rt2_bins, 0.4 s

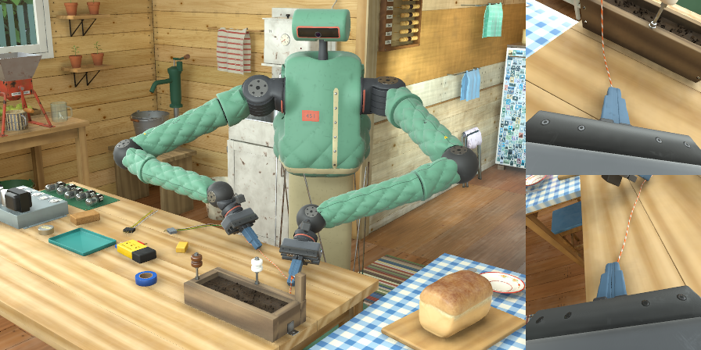R 666 -209 15, 48 62 -63, 79 -61 0, 0. L 914 -90 15, 77 -24 -60, -30 -95 0, 0. Camera 2538 -33 806, -95 -8 -29, -8 100 0

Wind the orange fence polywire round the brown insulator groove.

0 128 126 134 128 128 127 255 126 127 132 128 129 127 254
